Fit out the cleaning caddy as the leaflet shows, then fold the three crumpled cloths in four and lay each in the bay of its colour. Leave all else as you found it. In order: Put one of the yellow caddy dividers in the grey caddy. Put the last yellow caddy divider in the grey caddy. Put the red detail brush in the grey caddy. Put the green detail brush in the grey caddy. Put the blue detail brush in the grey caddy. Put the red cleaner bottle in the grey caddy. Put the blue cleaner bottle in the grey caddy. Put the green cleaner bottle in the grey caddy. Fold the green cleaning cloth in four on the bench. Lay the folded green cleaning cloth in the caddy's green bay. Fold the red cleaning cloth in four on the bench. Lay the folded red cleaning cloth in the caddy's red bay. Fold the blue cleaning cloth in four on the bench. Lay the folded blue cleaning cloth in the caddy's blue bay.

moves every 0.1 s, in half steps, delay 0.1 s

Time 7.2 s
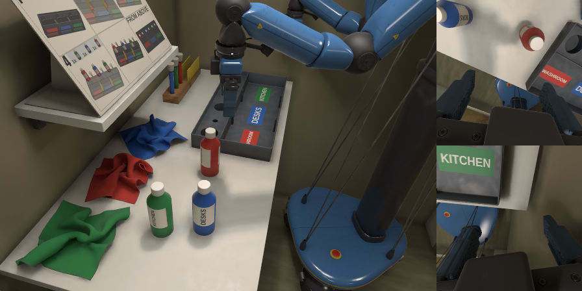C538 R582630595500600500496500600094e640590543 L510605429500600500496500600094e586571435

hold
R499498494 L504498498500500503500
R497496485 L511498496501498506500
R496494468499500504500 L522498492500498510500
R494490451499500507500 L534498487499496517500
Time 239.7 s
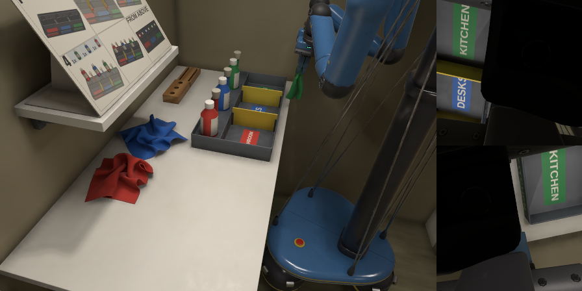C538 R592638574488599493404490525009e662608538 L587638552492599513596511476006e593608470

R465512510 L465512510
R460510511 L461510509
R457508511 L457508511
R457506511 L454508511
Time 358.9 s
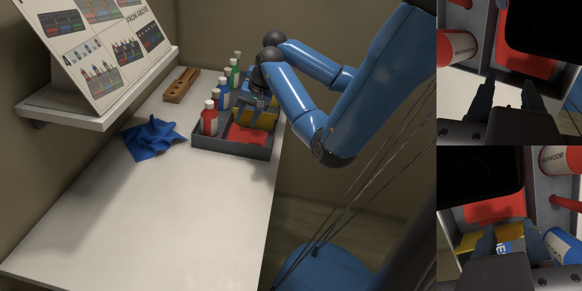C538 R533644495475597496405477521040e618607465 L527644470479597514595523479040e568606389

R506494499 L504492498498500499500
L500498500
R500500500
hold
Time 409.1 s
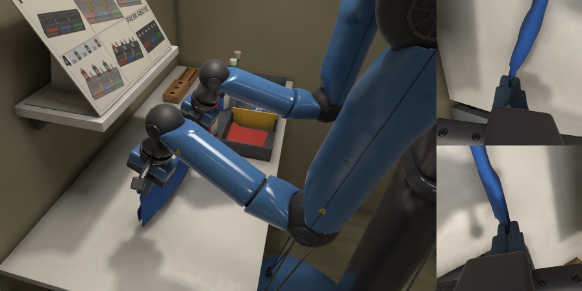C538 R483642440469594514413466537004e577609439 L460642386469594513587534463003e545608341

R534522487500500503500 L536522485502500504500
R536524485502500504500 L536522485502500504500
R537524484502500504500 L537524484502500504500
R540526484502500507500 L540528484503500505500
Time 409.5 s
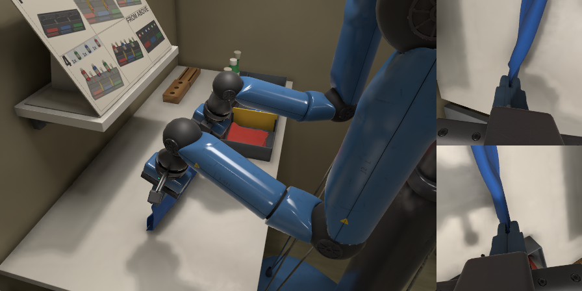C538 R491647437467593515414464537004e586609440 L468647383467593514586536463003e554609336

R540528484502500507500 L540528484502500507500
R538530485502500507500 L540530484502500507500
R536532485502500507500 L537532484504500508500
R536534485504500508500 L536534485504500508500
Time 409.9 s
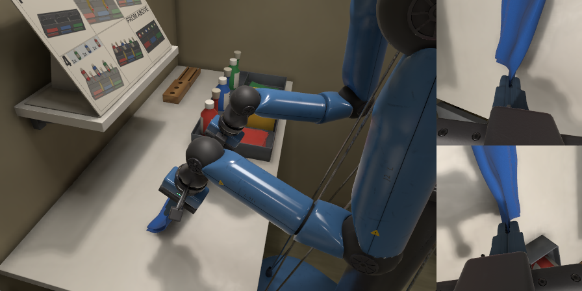C538 R499654433462591516416459536004e597608443 L477654379462591516584541464003e565608330

R536536485504500508500 L534536487504500508500
R533538486502500507500 L533536486504500508500
R531536487502498507500 L531536487504500508500
R531534487504498508500 L531536487504500508500
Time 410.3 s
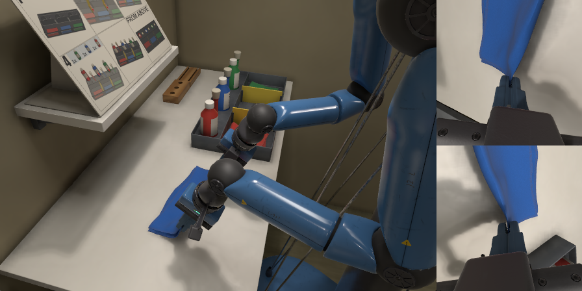C538 R507662430457588518419453535004e605606449 L484662376457588518581547465003e575606323

R529532487502500507500 L529532487503500505500
R527530489502500504500 L527528489502500504500
R525524489502500504500 L525524489502500504500
R523520491502500504500 L525522489502500504500
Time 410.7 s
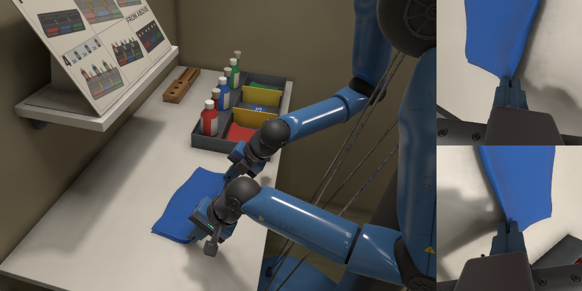C538 R513669427453586520421449534004e609604454 L490669374453586520579551466003e581604317

R520518491 L520518491
R518516494502500501500 L516514493500500503500
R512510495 L512510495
R508506496 L508508496
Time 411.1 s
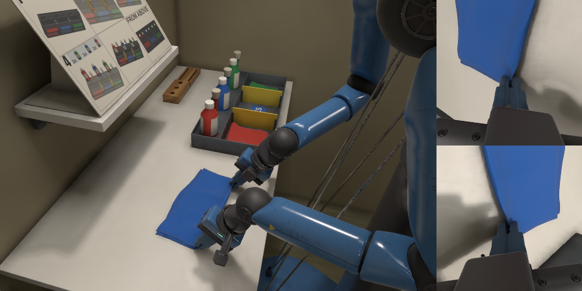C538 R517673426451585521422447533004e609603458 L494673372451585521578553467003e585602314

hold
hold
R500500500
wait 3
R500500500499500502500
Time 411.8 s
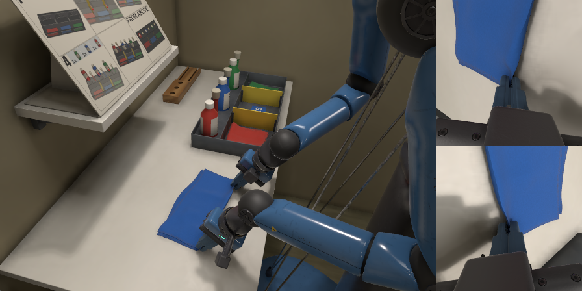C538 R518673425451585521422447533004e608603459 L495673371451585521578553467003e585601313

L500498500
hold
hold
hold
R500498500500500500510 L501500498502500501510
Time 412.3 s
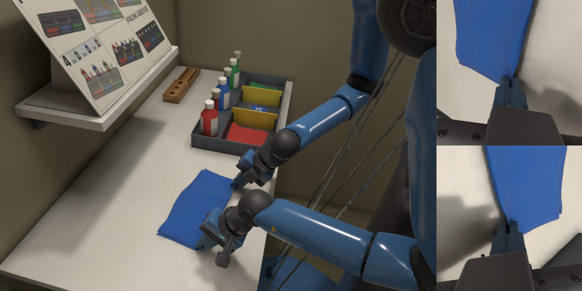C538 R518673425451585521422447533004e609603459 L495673372451585521578553467003e585601313

R500498500500500500504 L501500498502500501505
L500500500500500500500
hold
R500500500500500500508 L500498500
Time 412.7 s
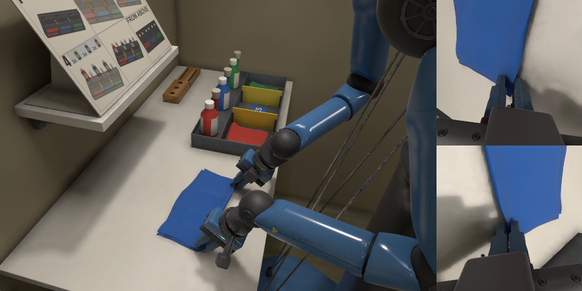C538 R518673425451585521422447533007e609603459 L495673371451585521578553467013e585601313

hold
R500498500 L500498500500500500508
hold
hold
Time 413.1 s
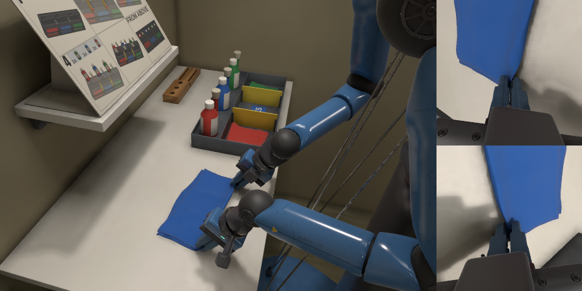C538 R518673425451585520422447533015e609603459 L495673371451585521578553467006e585601313

hold
hold
hold
R500500500500500500507 L500500500500500500508
R501498498 L501498498
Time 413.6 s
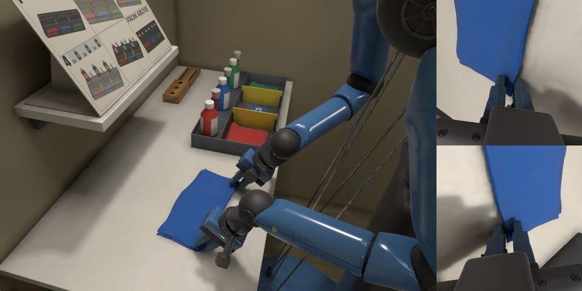C538 R518673425451585521422447533015e609603459 L495673371451585521578553467014e585601313

R503496500500500500511 L501496498500500500503
R503494500 L504494498
R507490498500500497514 L507490498498500496504
R512482495499500494500 L511484496497500495500
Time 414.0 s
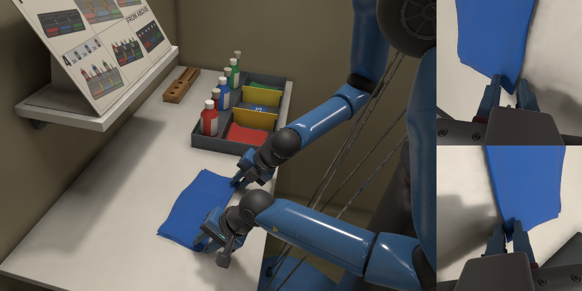C538 R518672425451585521422447533015e609603460 L495672371451585521578553467025e586601313

R514476493496500492523 L512476495496500492508
R514470493493500486500 L515470494496500486500
R508464496493500481516 L508464496493500481507
R498460499492500478500 L500460500489500478500
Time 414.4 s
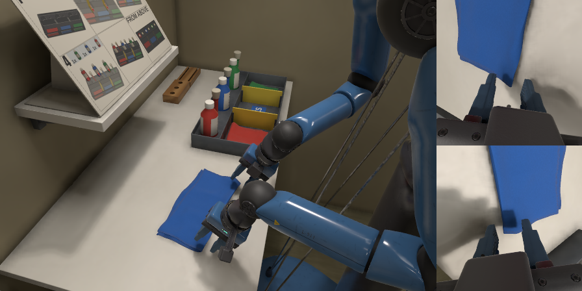C538 R521667424457588518419453535038e610602460 L498667370457588519581547465037e587601312

R487460503491498477503 L495460503491498477503
R476464506489494475500 L492464506492494475500
R464468512489486478503 L491468508494488476503
R454474514494480482500 L491474511495482481500
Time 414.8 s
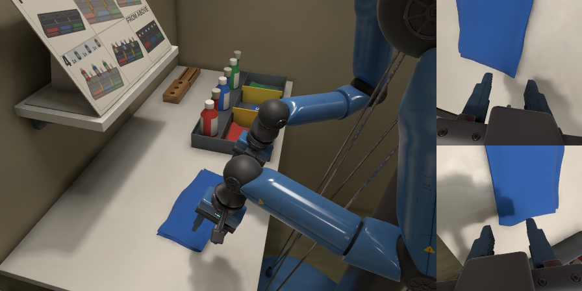C538 R519659425473596511411471535048e608605451 L498659371472595512589530465047e580604319

R449478515494478485503 L491478511497478482503
R445480516494476485500 L493480512498474483500
R445482516495476488500 L494484513499476486500
R452486514495478491500 L495486512499480489500
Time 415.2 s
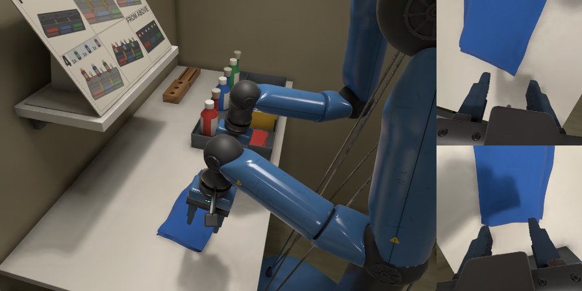C538 R508654428484599502404484521054e595608442 L496653373485599506596516479053e571607325

R463488511498482493500 L496488507499484492500
R476492506499488494500 L498492506499488494500
R489496504500494497500 L500496503501494496500
R496498502 L500498500501498498500
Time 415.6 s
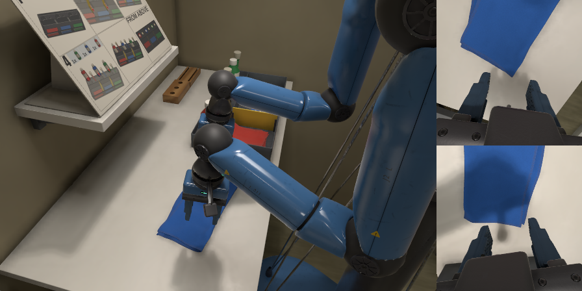C538 R500651430490600497401491508054e583609440 L495651375491599504599510492053e566608329

hold
hold
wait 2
R498500499
hold
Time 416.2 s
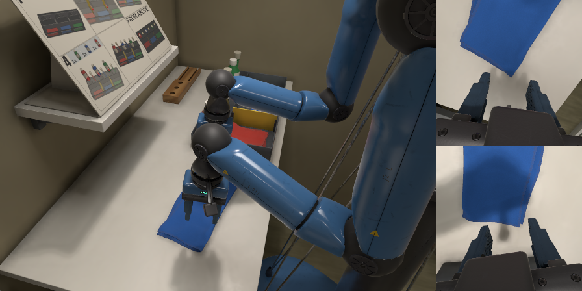C538 R499651431490600497401491507054e583609440 L495651375491600504599509493053e565608329

hold
hold
R497500497498496499500 L502500504500496500500
R494502495498492499500 L505502507501492498500
R488506493500484497500 L508504512501486498500
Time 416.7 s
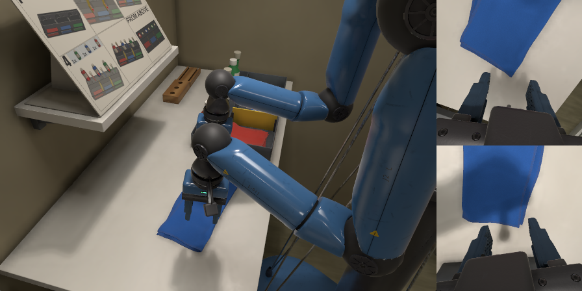C538 R499651430491600497401491506054e582609440 L495651375491600504599509494053e565608329

R482508487498478496500 L510508516504478498500
R477508484497474495500 L515510520505472497500
R477508484497470495500 L516510521505470497500
R476508482497468495500 L518510523505468497500
